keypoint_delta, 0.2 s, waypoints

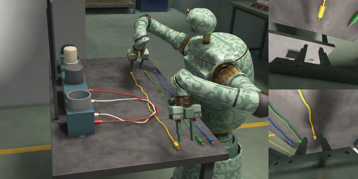R 29 668 1775, -11 91 40, -97 0 -25, 40. L 213 660 1030, 10 91 -40, 97 0 24, 38. Base. Camera 754, 1 41 91, 100 -3 0

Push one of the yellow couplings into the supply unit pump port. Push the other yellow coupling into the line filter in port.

R499500501502500499502501500 L500500500500500501500500501 B501473500
